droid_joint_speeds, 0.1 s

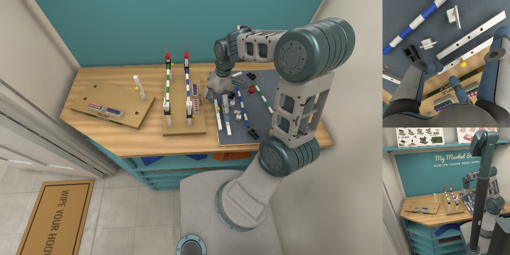R joints 46 -68 17 111 0 52 -80, 506 12 59, 0 0 -100, -21 98 0, 26, tips 0 -23 158, 123 0 139, 0 23 157, -123 0 139. Torso joints 578. Base. Camera 6 159 673, 50 -3 -87, -5 -100 0

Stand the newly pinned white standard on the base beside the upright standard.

[-0.10, 0.18, 0.36, -0.09, -0.02, -0.26, 0.50, 0.83, 0.000, 0.000, 0.000, 0.000, 0.000, 0.000, 0.000, 0.000, 0.000, 0.000, 0.000, 0.000, 0.000, 0.000, 0.000, 0.00]
